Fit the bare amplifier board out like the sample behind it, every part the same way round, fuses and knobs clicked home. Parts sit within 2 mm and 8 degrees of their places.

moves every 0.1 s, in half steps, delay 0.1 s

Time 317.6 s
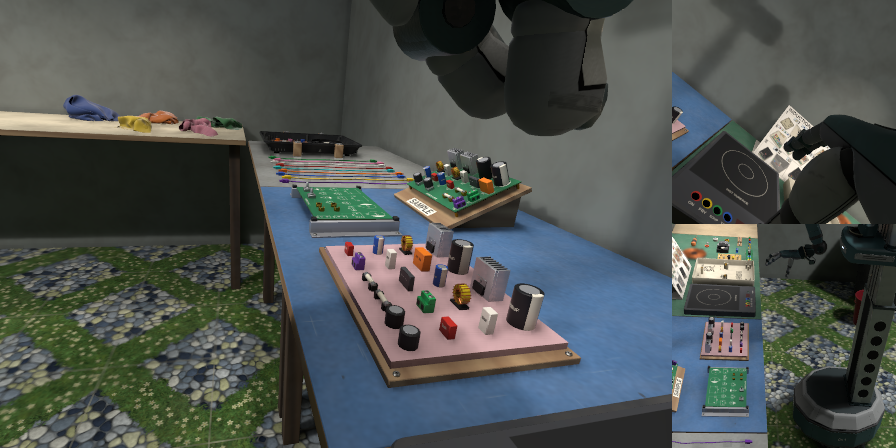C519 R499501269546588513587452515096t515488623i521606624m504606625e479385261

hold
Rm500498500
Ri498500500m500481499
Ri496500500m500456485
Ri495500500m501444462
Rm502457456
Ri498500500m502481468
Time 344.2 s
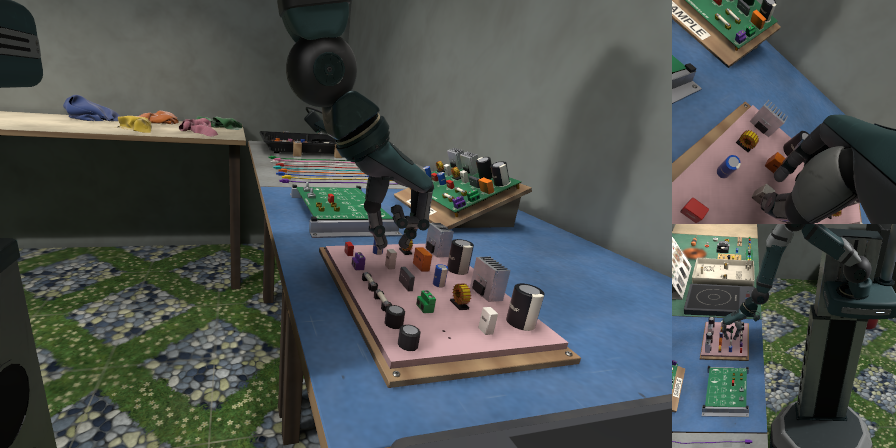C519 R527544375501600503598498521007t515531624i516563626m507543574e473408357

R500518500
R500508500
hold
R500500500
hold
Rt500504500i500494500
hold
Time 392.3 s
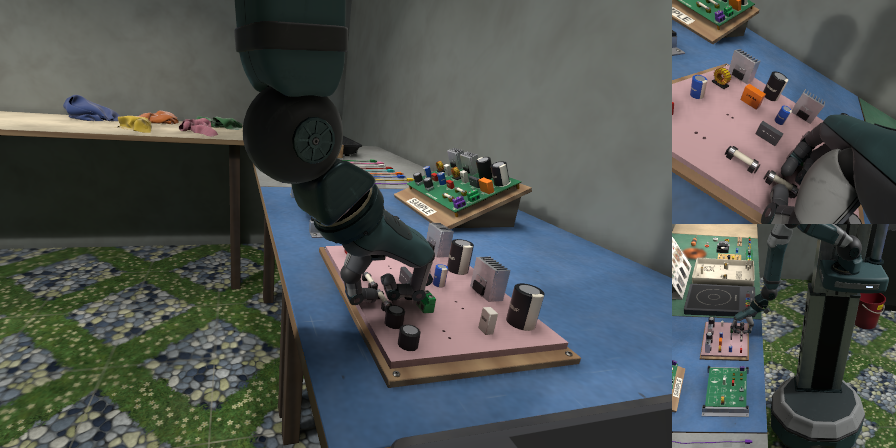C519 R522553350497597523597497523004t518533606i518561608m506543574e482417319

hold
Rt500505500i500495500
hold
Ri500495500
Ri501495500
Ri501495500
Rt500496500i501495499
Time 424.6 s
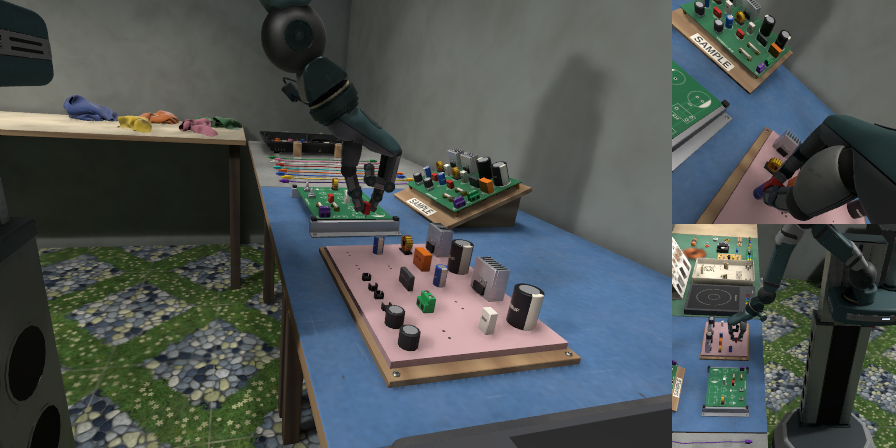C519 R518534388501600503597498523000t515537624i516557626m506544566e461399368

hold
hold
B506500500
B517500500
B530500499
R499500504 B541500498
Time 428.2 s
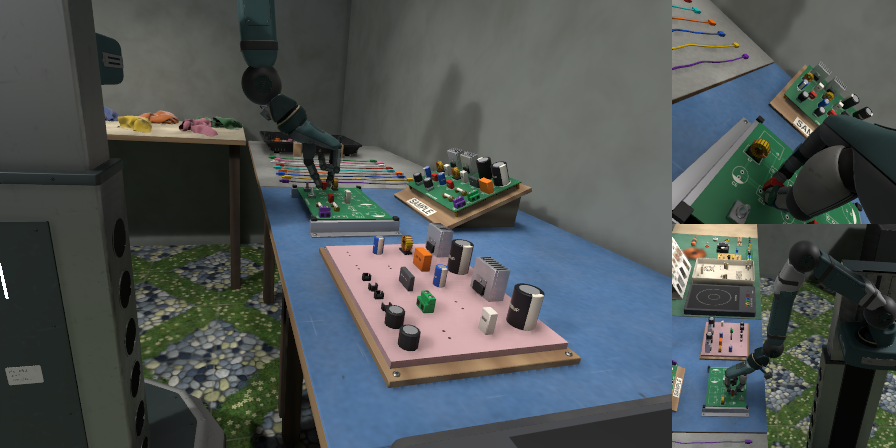C519 R500544460511599505597488523000t515537624i516556626m506544566e451409442

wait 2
R500502500501500502500
R502504499499502504500
R502506499499502504500
hold
R498504501
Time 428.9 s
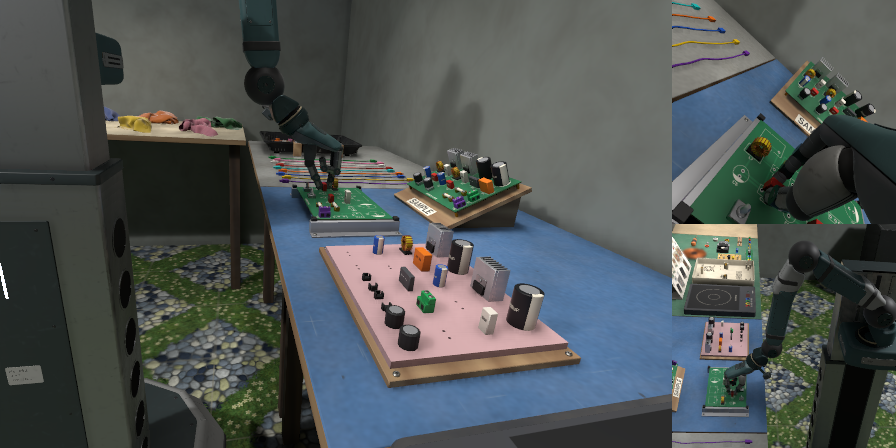C519 R500545460509599505597490522000t515537624i516556626m506544566e451409442

R498504501
hold
hold
hold
R500502500
R500504500
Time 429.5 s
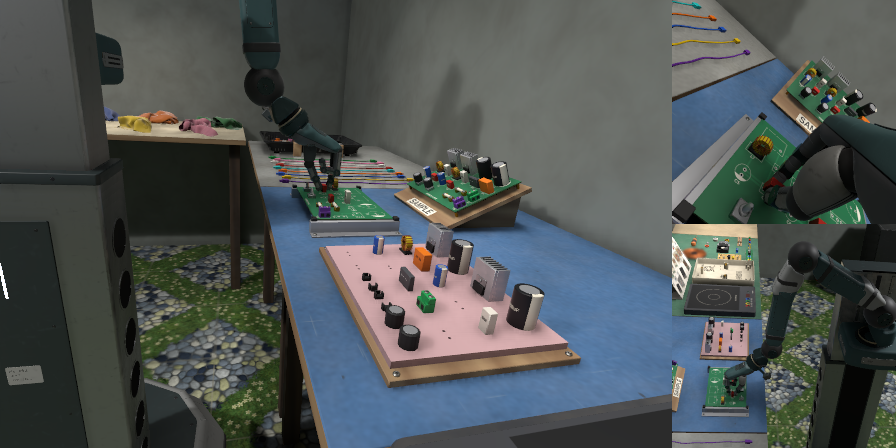C519 R500545460509599505597490522000t515537624i516557626m506544566e451410442

R500504500
R500504500t501505499i501494498
R500502500500500500500t500502500i500498500
Rt500499500i500501500
Rt500497500i500503500
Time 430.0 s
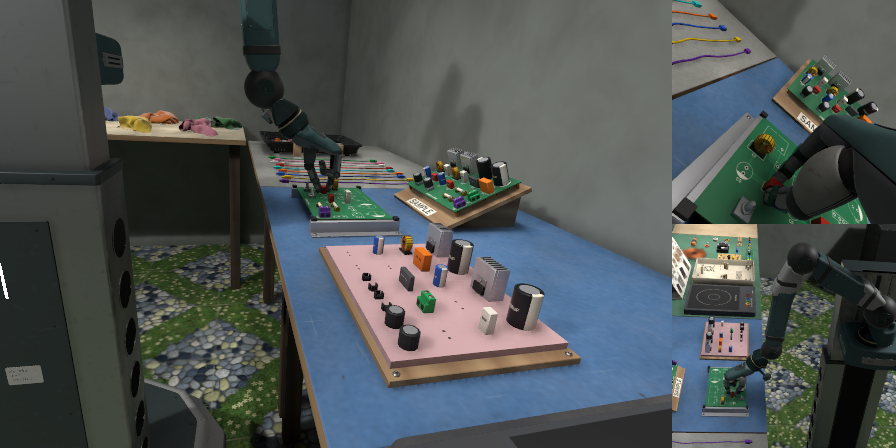C519 R500546460509600505597490522000t515537625i516557626m506544566e452410443

Rt500495499i499505499
Rt500494500i499506499m500499503
Rt500497500i499504500m500500505
Ri500501500
R500498500t500501500m500501504
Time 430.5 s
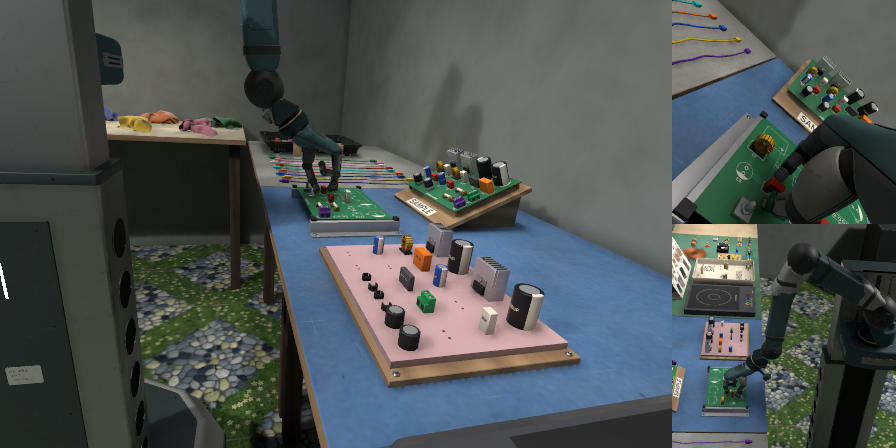C519 R500546460509600505597490522007t515531625i515563626m506543568e452410443

R500492500m500500502
R500480500t500501500m500500502
R500462500i500499500m500500502
R505450496499500503500
R521456487498504507500m500500502
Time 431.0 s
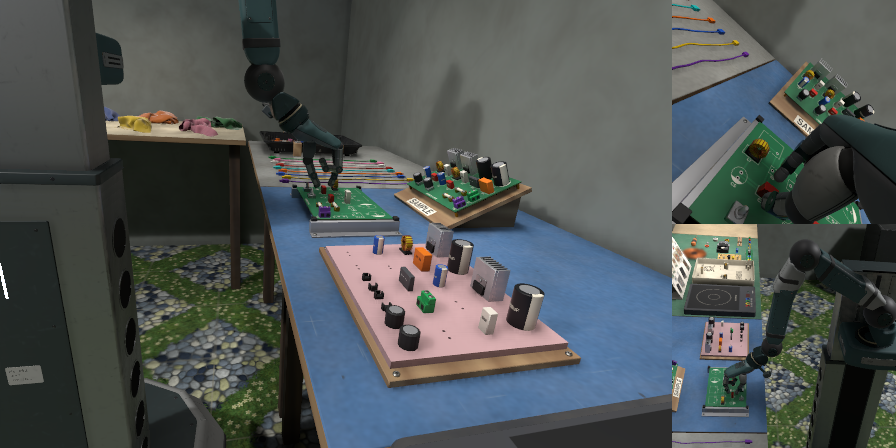C519 R500542460509600505597490522006t515532625i515562626m506544573e449407442

R536472480497506511500
R536486480497506509500
R525494486498504507500
R512498492
hold
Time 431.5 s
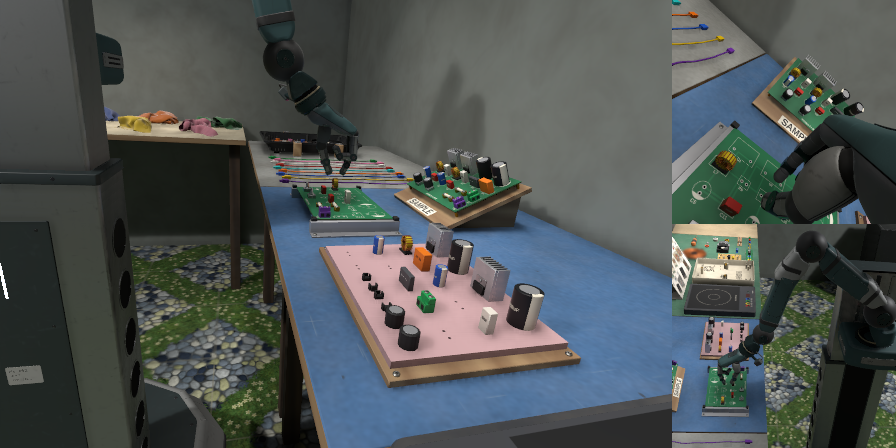C519 R507535456502600503598498519005t515532625i515561626m506544574e446401438

hold
hold
B498500500
B491500500
B481500501
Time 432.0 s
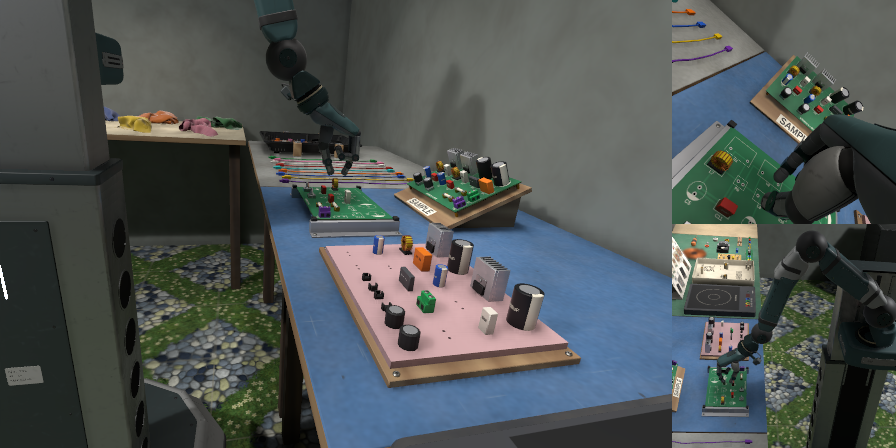C519 R508535455502600502598498518005t515532625i515561626m506544574e447402437

B471500501
B462500502
B453500503
B446500504
B439500504
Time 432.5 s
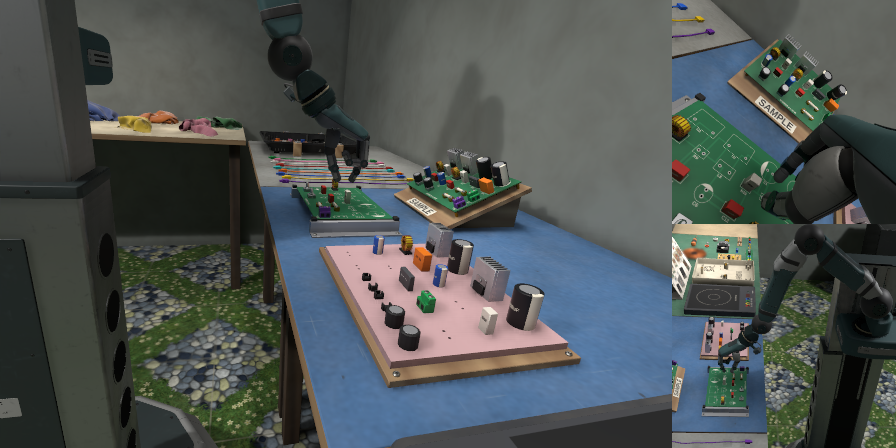C519 R511535437502600502598498519005t515532625i515561626m506544574e450402422

B435500504
B431500504
B430500504
B430500504
B431500504
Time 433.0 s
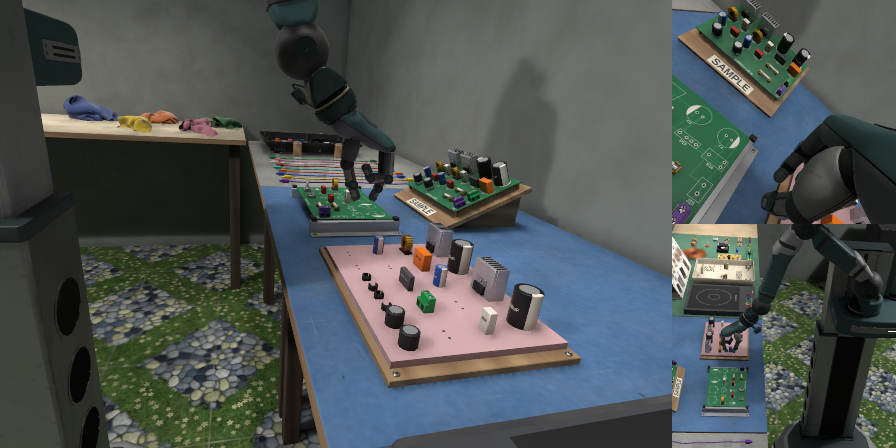C519 R519535404501600503598498520005t515532625i515561626m506544574e458402389

B433500504
B437500503
B443500503
B450500503
B458500503
